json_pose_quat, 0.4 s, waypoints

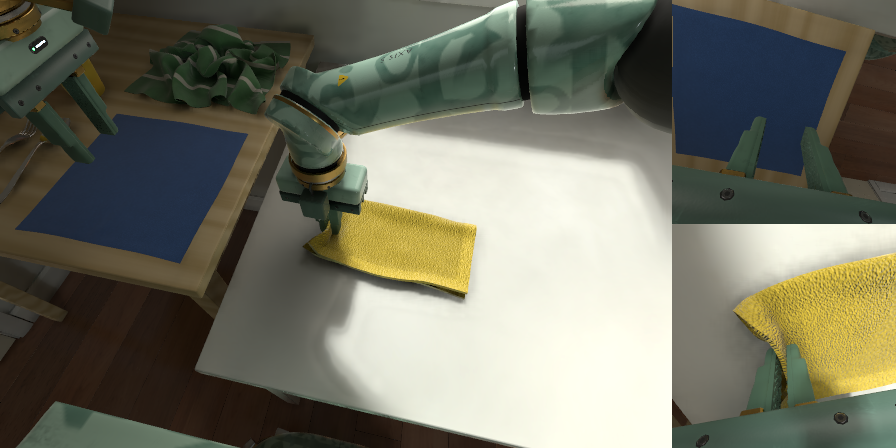R 482 78 17, -1 -9 -100, -9 -99 9, 8. L 433 340 192, -1 0 -100, -100 0 1, 36. Base. Head 12 57. Camera 214 14 449, 53 11 -84, 20 -98 0
{"right": {"position": [0.482, 0.078, 0.017], "rotation": [0.047, 0.998, -0.045, -0.001], "gripper": 0.008}, "left": {"position": [0.433, 0.340, 0.192], "rotation": [0.003, 0.706, -0.709, -0.004], "gripper": 0.036}, "base": [0.000, 0.000, 0.000], "head": [0.202, 1.001]}

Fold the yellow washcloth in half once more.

{"right": {"position": [0.481, 0.072, 0.025], "rotation": [0.029, 0.999, -0.045, -0.002], "gripper": 0.007}}
